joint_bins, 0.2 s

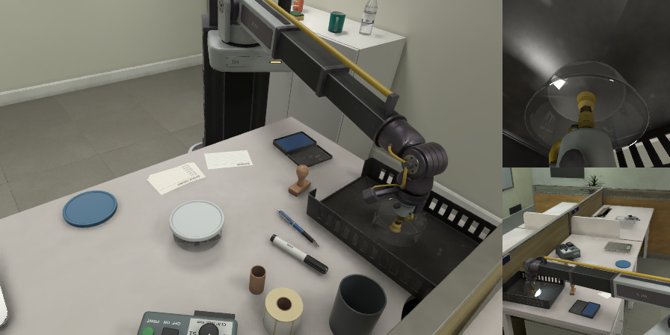R joints -17 84 220 201 0 -84 -86, 908 258 8, 0 0 -100, -97 -22 0, 0. Torso joints 541. Camera 1437 -188 599, -79 15 -60, 14 99 6

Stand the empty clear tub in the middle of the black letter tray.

128 128 128 128 128 128 128 255 128
